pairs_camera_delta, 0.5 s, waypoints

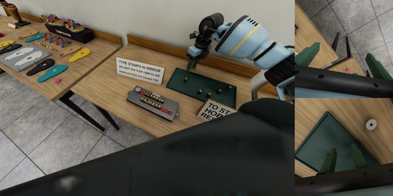R 257 -183 574, -1 56 83, 87 -41 29, 36. L -363 -41 180, 0 56 83, -95 25 -17, 110. Base. Head -17 56. Camera 439, 0 -56 -83

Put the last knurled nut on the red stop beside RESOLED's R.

R: position x=+47 y=-52 z=+44 rotation rx=+0.5 ry=-12.0 rz=-18.8 | L: position x=+0 y=+0 z=+0 | base forward=+0 left=+0 turn_left=+0.0 | head pan=-0.1 tilt=+0.0
